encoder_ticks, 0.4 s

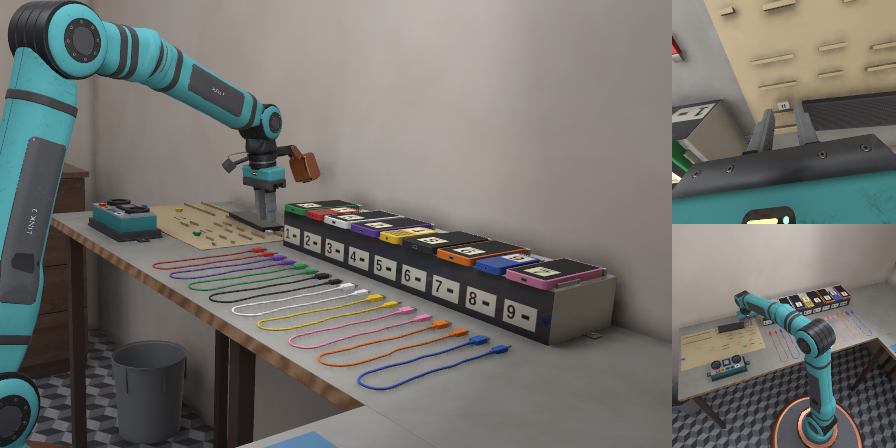R joints -42 11 98 -3 64 18, 603 473 46, 11 3 -99, -42 91 -2, 28. Camera 289 -1100 360, 29 94 -20, 96 -29 5
1570,2177,3164,2012,2782,2256,28

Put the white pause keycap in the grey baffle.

1583,2214,3138,2046,2838,2248,28
